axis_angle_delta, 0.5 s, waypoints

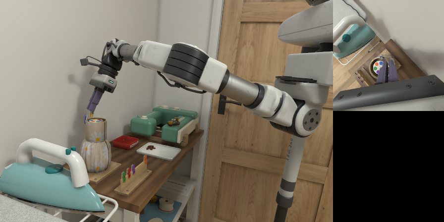R 869 -144 228, 34 26 -91, 62 -79 1, 4. Camera 618 629 401, -2 -98 -21, -100 0 7

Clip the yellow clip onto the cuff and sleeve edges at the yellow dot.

position: 0.0 0.0 -0.8; gripper: 0.4
